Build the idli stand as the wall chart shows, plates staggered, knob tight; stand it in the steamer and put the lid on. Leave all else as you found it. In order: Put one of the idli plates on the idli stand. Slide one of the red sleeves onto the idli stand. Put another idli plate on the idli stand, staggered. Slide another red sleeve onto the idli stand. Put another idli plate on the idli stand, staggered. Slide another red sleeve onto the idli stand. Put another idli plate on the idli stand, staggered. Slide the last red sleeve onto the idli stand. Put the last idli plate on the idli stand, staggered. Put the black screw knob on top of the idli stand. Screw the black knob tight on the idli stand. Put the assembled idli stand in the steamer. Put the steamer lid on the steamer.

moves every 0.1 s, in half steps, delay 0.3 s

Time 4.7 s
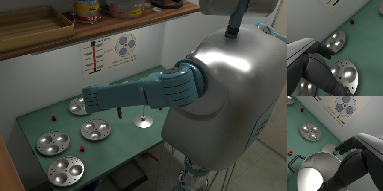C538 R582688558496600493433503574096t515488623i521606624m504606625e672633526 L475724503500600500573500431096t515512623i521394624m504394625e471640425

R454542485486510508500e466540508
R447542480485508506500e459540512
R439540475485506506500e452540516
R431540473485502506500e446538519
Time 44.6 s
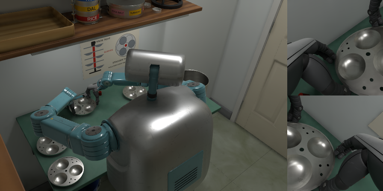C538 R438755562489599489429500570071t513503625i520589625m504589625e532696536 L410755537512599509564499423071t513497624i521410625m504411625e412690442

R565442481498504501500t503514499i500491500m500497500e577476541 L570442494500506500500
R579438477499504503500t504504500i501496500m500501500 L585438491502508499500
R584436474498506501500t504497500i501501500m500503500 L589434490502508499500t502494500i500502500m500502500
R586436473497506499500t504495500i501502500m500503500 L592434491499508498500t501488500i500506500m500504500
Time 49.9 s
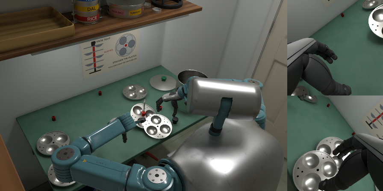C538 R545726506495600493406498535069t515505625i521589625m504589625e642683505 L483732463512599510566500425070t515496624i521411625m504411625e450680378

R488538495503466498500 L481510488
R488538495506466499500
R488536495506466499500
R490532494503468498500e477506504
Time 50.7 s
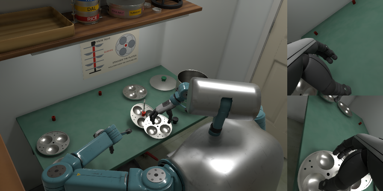C538 R540742504500600499401500485069t515505625i521589625m504589625e634688507 L472738456511599511570500428070t515496624i521411625m504411625e448681369

hold
R500500500
R500502500
R500514500
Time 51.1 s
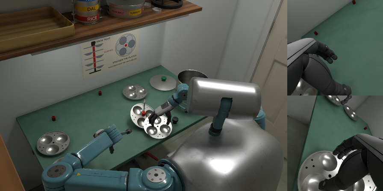C538 R539744503500600500402500480069t515505625i521589625m504589625e633688507 L472738456511599511570500428070t515496624i521411625m504411625e448681369

R498528501
R497542499
R497550499
R500544500502500499500
R500532500
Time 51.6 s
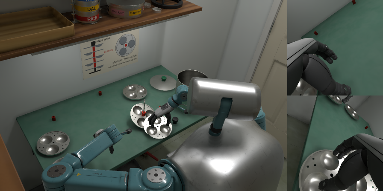C538 R539748503500600500402500480069t515505625i521589625m504589625e633691506 L472738456511599511570500428070t515496624i521411625m504411625e448681369

R499522498
R498514497
R496512489
R493512481i500501500 L498502501
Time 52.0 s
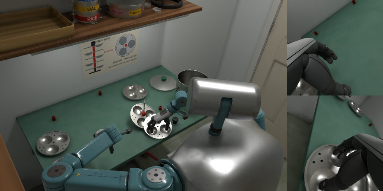C538 R538756503500600500402500480068t515505625i521589625m504588625e632694505 L472738456511599511570500428070t515496624i521411625m504411625e448681369

R488512472m500503502
R486512469i501503500
R485512470m500503501
R483512471m500504501
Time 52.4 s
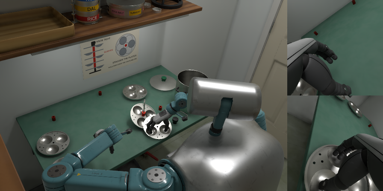C538 R537756501499600501402499481067t515505625i520587625m504588625e631695505 L472739456511599511570500428070t515496624i521411625m504411625e448681369

R480512470e471504503
R476512470i502503501
R471512470i502503500m500503500
R471512470i503503500m500503500
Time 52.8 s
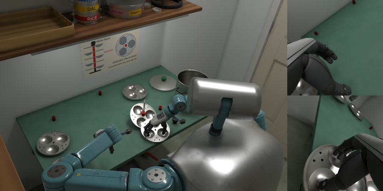C538 R533756496498600501402498481068t515505625i520588625m504589626e627696505 L472739456511599511570500428070t515496624i521411625m504411625e448681369

R470512471t500499500
R470512471
R467512471i502504500m500501500
R464512470
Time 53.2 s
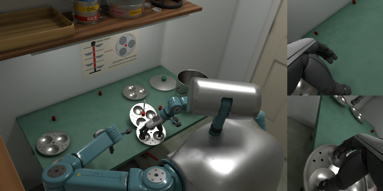C538 R527756490498600500402498480069t515505625i521588625m504591626e620698505 L472738456511599511570500428070t515496624i521411625m504411625e448681369

R459512468
R454512469m499500500
R453512467
R452512468i501505500m499499500
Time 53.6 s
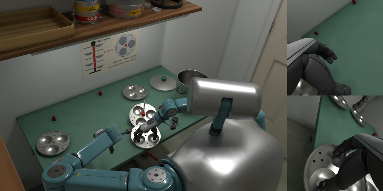C538 R519756484498600500402499480070t515504625i521588625m505591626e612700504 L472738456511599511570500428070t515496624i521411625m504411625e448681369

R450512469
R448512470e441502481
R446512471m500499500e440500479
R446512471e440502477
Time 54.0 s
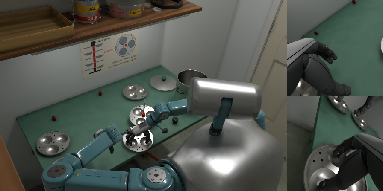C538 R508756478499600500402499480070t515504625i522588625m504590625e600702501 L472738456511599511570500428070t515496624i521411625m504411625e448681369

R454512476
R466506481i500505500m500499500
R481490488
R492472493
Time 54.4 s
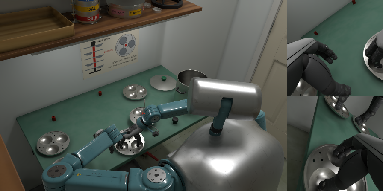C538 R497756472499600500402499480070t515504625i522589625m504590625e589702497 L472739456511599511570500428070t515496624i521411625m504411625e448681369

R497460499i500499500
R500466500i499497500
R501482502i499496500
hold
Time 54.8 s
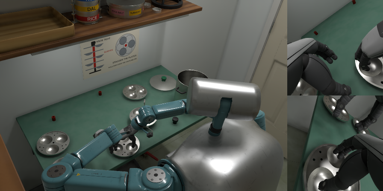C538 R493752470500600500402500480072t515504625i522593626m504589625e586699497 L472739456511599511570500428070t515496624i521411625m504411625e448681369

R500498500
hold
R500500500 L503502501
R502500508498506501500 L510508506500494500500
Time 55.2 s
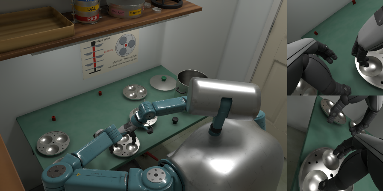C538 R493749470500600500402500480070t515504625i521590625m504589625e586698497 L472738456511599511570500428070t515496624i521411625m504411625e448681369

R507498517497514502500 L518514511500490500500
R512494528494524501500 L522518515500488500500
R516490535494532501500 L521516513500490500500
R519490540494536501500 L512510509500494500500
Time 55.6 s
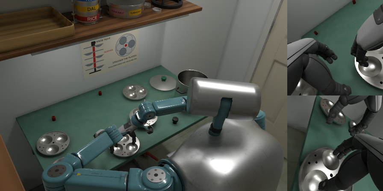C538 R494748471500600500401500483070t515504625i521590625m504589625e587699498 L473740457511599511572500430070t515496624i521411625m504411625e449682372

R519490540494536501500
R520492542493536500500e527498510
R518490543491538501500e525496511
R518488543492538502500
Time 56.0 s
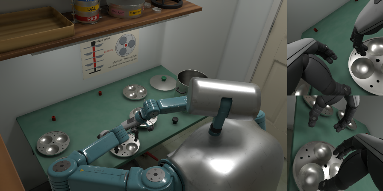C538 R497746479498600495400498507070t515504625i521589625m504589625e593700500 L477742459510599512576500435070t515496624i521411625m504411625e450685377

R518490543494536501500
R519492540494536501500
R518492538494534501500
R515494530496526500500
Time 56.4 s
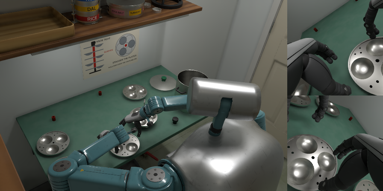C538 R501744488495599490406499535070t515504625i521589625m504589625e598700502 L477742459510599512576500435070t515496624i521411625m504411625e450685377

R509494520497518499500
R505498509498510501500
hold
hold
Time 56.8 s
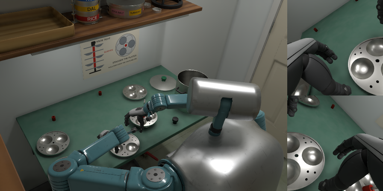C538 R505742495492599487416500555070t515504625i521589625m504589625e601700502 L477742459510599512576500435070t515496624i521411625m504411625e450685377

hold
R497510499 L502510499
R497524499 L503524501
R498540497 L504538502
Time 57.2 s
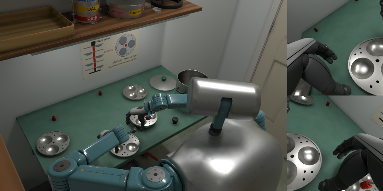C538 R505742496491599487418500557070t515504625i521589625m504589625e602700502 L477742459510599512576500435070t515496624i521411625m504411625e450685377

R497548495 L503548505e508520509
R497546495 L503548505e509518511
R497540495 L506540506
R494526494500498500500 L506526506
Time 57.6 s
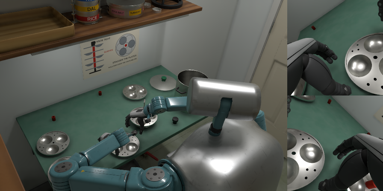C538 R504750495491599487418500557070t515504625i521589625m504589625e601704500 L477750460510599512576500435070t515496624i521411625m504411625e451688378

R495514491 L507514508
R492506491 L508506509
R492502491 L506500510
R493500492 L505500509
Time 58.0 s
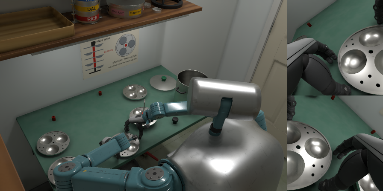C538 R503756494491599487417500556070t515504625i521589625m504589625e600706499 L479756461510599512576500435070t515496624i521411625m504411625e453691380

R496500493 L506500506i501500500
hold
R497500495500500500500t502502500i501499500
Rt503503500 Lt502500500
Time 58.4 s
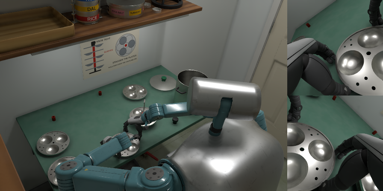C538 R502756493491599487417500556072t513503624i520590625m504589625e599707498 L479756463510599512576500435070t514496624i520411625m504411625e453692382

Ri502499500 Lt503500501
R498498497 L504498502i502500500
R498494497t504504500 L504494502
R498488497 L504488502
R502476496498502501500t505504500i501498500 L508476507t503500500
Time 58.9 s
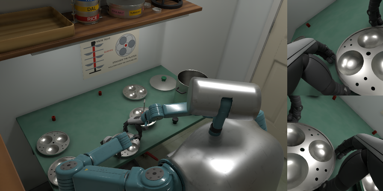C538 R502756492492599488418500557072t513503624i521590625m504589625e599707498 L479756463510599511576500435070t514496625i520411625m504411625e453692382

R513464499498504501500 L515466510500504500500
R535452505500510500500t505504501e528478521 L531454521500512500500i502501500
R554444510500516500500t505504501i501497500e544474525 L546444531502518499500t504499500
R571438515498520501500t506504501 L559436538502522499500e507466544
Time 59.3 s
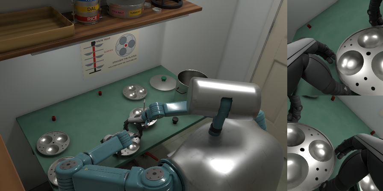C538 R504752493491599487419500558071t514503624i521590625m504589625e600706499 L480752463510599511576500435071t514496625i521410625m504411625e453690382

R578434515498522501500t506505501 L566432543500524500500
R581434516500522500500i501497501 L568432546500524500500
R581434516500522500500 L568432546501524497500
R578432515498522501500t506506501 L569432543501526497500
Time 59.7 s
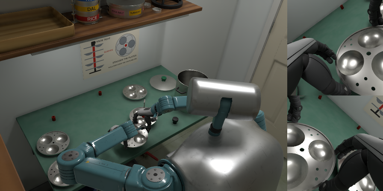C538 R518739496489599489428500569071t514503624i521590625m504589625e612700504 L491739470511599510566500425070t514496624i521410625m504411625e455684391

R577432513497522499500t507505500 L569434543500526500500t505499500e529462555
R575434514499522498500t507506500 L569436543500524500500e531460554
R570440513500522500500 L566438543502522499500i502502501e533464550
R553454508500516500500 L553452532501518497500
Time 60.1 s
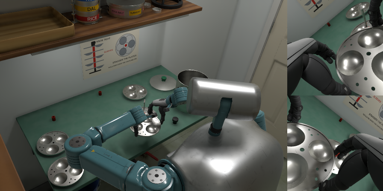C538 R536725500488599491440500580071t514503625i521590626m504589625e625694506 L504726480513599507552500414071t514496624i521410625m504411625e459677402

R534468503500510500500i501496500 L538468522501514497500
R514482501498506501500 L522484510
Rt507506501 L512492505t505498500
R496498498500500500500
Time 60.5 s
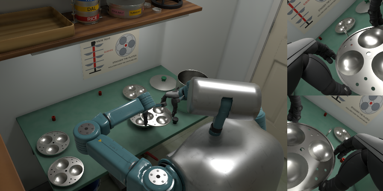C538 R548716503487599493450500587071t514504624i521590626m504589625e635688506 L514716486514599505541499409071t514496624i521411626m504411625e465672410

Rt507507501
R493498500i502496500 L506498503t506498500
R488496511t508507500 L501498513500500500500i501502499
R481496527499498503500 L494498529
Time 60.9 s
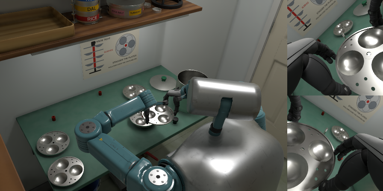C538 R549715503487599492451500587071t514503624i521590625m504589625e635687506 L515715487514599506540499408070t514496624i521410626m504411625e465671410

R471496549499494503500t508508500i501496500 L484496548502498499500
R462494566501494502500 L477494564502496499500t506498501
R457494573501496502500e474492508 L472494572502496499500
R456496572 L470496573i502502501
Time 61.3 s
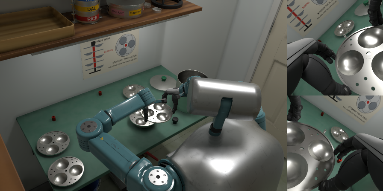C538 R546715510487599492449501586070t515504624i522590625m504589625e634687507 L512715492514599506542500409070t515496624i521411625m504411625e467671412

R457496569 L470496573e531492530
R457498566i500495500 L471498570
R464502553 L477500557
R472504539 L486506543
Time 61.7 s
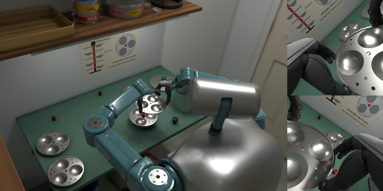C538 R538714525488599492448501585070t515504624i522590625m504589625e628686508 L504714507514599506544499410070t515496625i521410625m504411625e473671418

R479508524 L494510529
R485514511 L500514516i501503500
R492514502i500496501 L507514508
R495510499 L509512504t505498500
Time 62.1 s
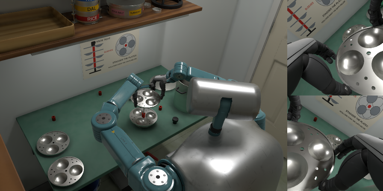C538 R532716535487599492448500585070t515504624i521589625m504589625e622686509 L499715517513599506544500410070t515496625i521410625m504411625e478672422

hold
hold
hold
R494500494 L507500500
